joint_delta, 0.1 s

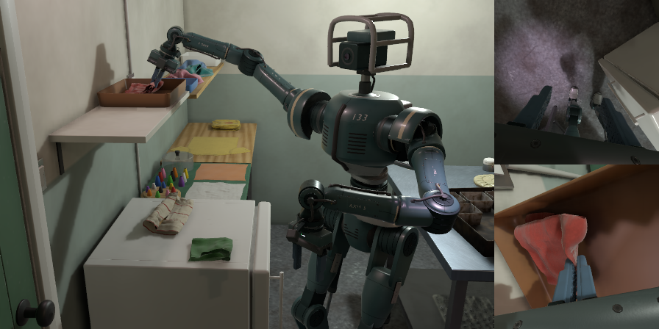R joints -10 122 7 46 -68 82 -81, 388 -731 472, 33 -32 -89, -64 62 -45, 4. L joints 64 42 -66 96 72 -98 50, 483 215 123, 0 0 -100, 3 -100 0, 67. Torso joints 469. Base. Camera 1286 964 773, -59 -74 -32, -78 63 0

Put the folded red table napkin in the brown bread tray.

R484501505487511511493502 B500500500
